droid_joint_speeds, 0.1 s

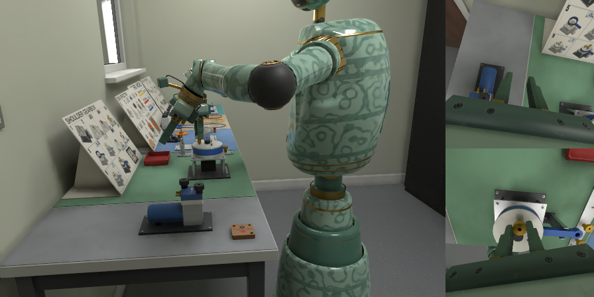R joints 70 0 -66 78 109 -134 -96, 471 35 967, -1 -1 -100, 56 -83 0, 24. L joints 71 73 -68 128 79 -95 -82, 477 347 1038, 56 13 -82, 24 -97 0, 28. Torso joints 359. Base. Camera 115 1210 1268, 21 -94 -28, -98 -21 -3

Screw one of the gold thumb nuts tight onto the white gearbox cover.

[0.18, 0.08, -0.28, -0.01, 0.05, 0.38, 1.83, 1.00, 0.00, 0.00, 0.00, -0.01, 0.00, 0.00, -0.01, 0.74, 0.000, 0.000, 0.000, 0.00]
